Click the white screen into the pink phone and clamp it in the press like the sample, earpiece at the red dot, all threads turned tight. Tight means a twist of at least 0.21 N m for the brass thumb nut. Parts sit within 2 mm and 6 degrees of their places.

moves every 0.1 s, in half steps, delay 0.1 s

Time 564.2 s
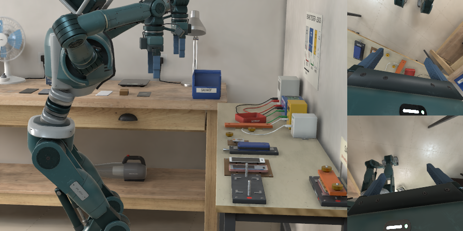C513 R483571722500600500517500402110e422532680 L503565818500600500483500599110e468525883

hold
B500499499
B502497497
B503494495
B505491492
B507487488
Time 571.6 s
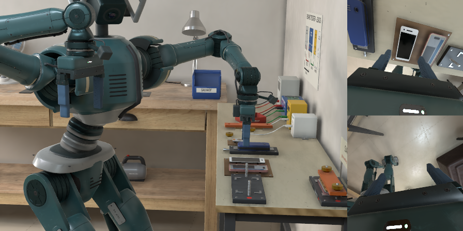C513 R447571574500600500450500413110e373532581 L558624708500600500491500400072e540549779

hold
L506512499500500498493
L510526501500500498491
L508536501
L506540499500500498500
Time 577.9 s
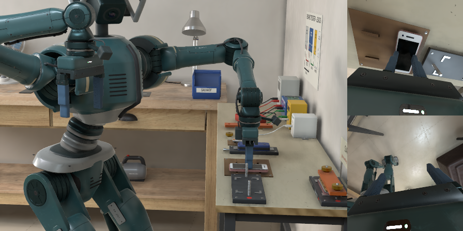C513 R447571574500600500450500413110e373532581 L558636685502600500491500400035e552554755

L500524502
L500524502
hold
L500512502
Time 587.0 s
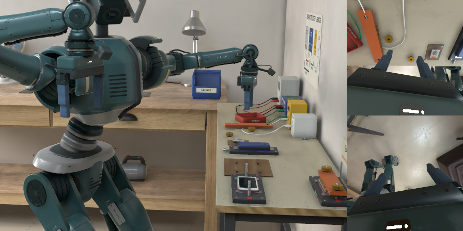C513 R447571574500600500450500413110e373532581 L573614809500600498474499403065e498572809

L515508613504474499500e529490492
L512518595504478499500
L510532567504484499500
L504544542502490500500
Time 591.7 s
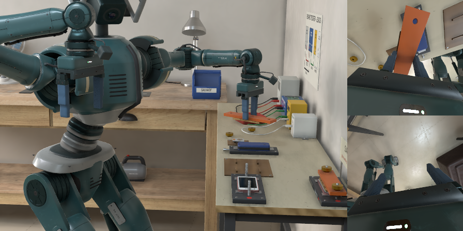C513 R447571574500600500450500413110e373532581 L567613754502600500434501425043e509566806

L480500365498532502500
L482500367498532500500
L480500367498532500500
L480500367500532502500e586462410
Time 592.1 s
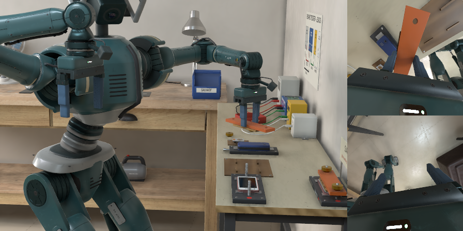C513 R447571574500600500450500413110e373532581 L562614722502600500416501446043e531557791

L480500367500530502500e580460399
L482498367498530500500e571466390
L482500367498532500500e562476384
L482500367498532500500e552482375
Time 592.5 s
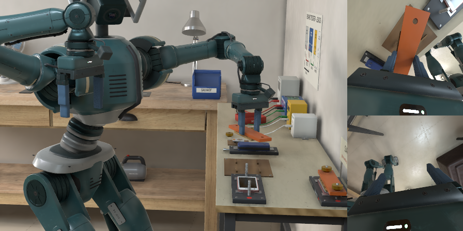C513 R447571574500600500450500413110e373532581 L558614693501600500406501467043e547550767

L480500367500532500500e540486377
L480500367498532500500e528488375
L482500369498530500500
L483500373500530500500
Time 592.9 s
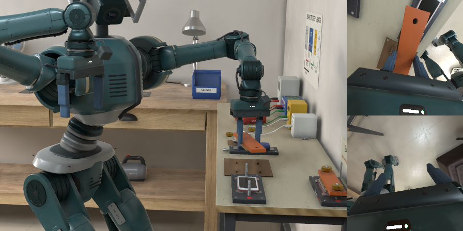C513 R447571574500600500450500413110e373532581 L555614669501600500401501487043e553548747

L483508387500528500500
L486518407498522500500
L493534438498514498500
L497546464498508498500
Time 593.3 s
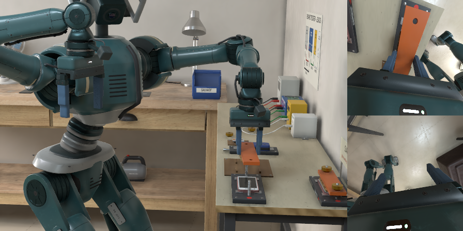C513 R447571574500600500450500413110e373532581 L551618645501600500400501506043e552551720

L497544482500504500500
L499532494
L500516500
hold
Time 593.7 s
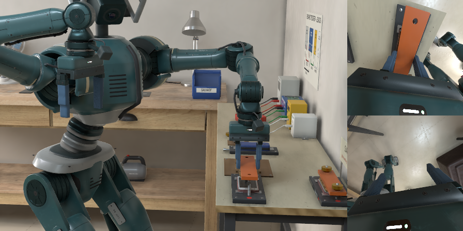C513 R447571574500600500450500413110e373532581 L551625643501600500400501508043e552555717

hold
hold
L500504500
L500512500500502500500
L500516502
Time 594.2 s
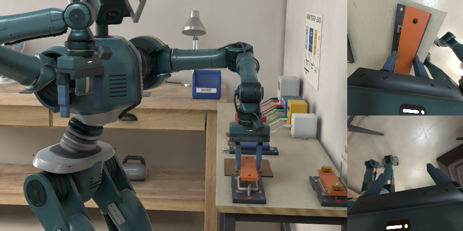C513 R447571574500600500450500413110e373532581 L551625643501600500400501508043e552555717

L500518502
L500524500
L500526500
L500522500
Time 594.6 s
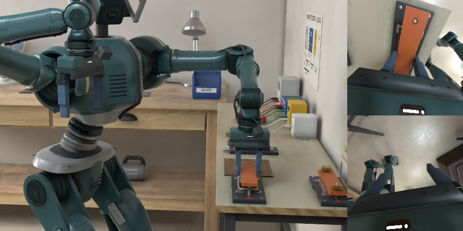C513 R447571574500600500450500413110e373532581 L551630643501600500400501509043e552557717

L500514500
hold
hold
hold
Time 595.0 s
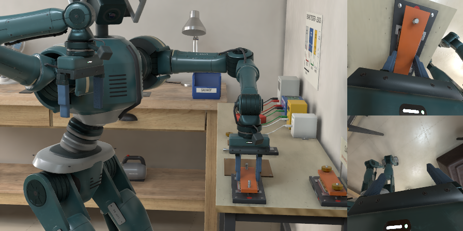C513 R447571574500600500450500413110e373532581 L551634643501600500400501509043e552559716

L498500500500500500511
hold
hold
hold
L500490500
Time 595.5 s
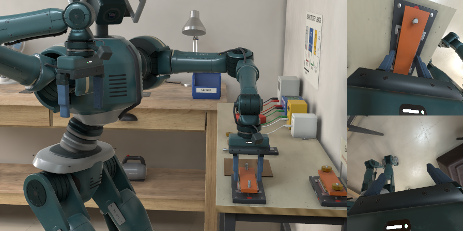C513 R447571574500600500450500413110e373532581 L551634643501600499400501509054e552559716

L500472500
L500446502500498500500
L501424508500496500500
L501422532500490500500e502450540
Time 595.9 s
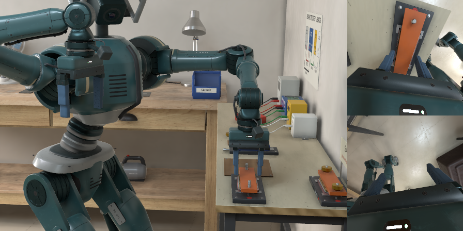C513 R447571574500600500450500413110e373532581 L551627643501600500400501508054e552556717

L501440573500478500500
L501466603500468500500
L502486619500462502500
L500498625500460502500
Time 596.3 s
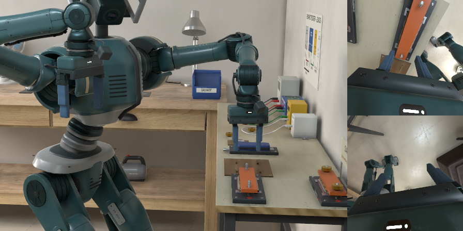C513 R447571574500600500450500413110e373533581 L552614657502600499400502493054e553548732

L501502629502458502500
L501502629502458502497
L501502629500458502500
L501502629500460502500e444514624
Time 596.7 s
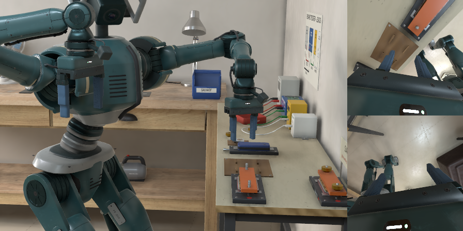C513 R447571574500600500450500413110e373533581 L552614685501600499407501463053e549549760

L501502629502460502500
L501500627502460500500
L501502627502458500500
L501502629502458502500
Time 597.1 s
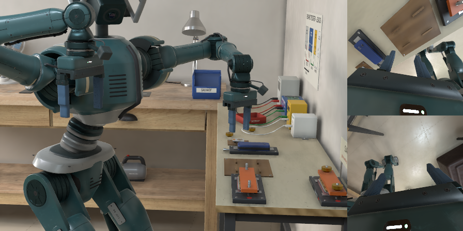C513 R447571574500600500450500413110e373532581 L553614713501600499423500436051e535554787

L503502629502458502500
L503502629500460500500
L503502629502460500500
L503502631502458502497e402550535
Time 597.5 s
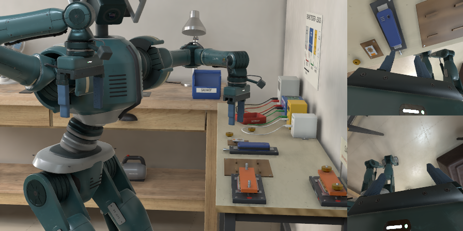C513 R447571574500600500450500413110e373532581 L553614744501600499449500414051e506567807

L503502631502458502500
L501502629502460500500
L501502631502460500500e429502513
L503502627502460502500e439480513
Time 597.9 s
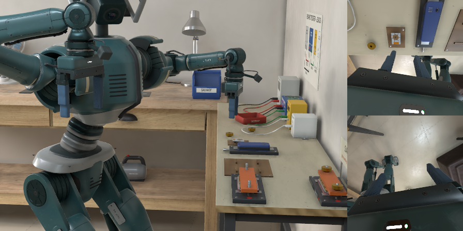C513 R447571574500600500450500413110e373532581 L553614772501600499478499402048e488573811

L503504617502464502500
L503514599502470500500
L501532573502478500500
L501548546502486500500
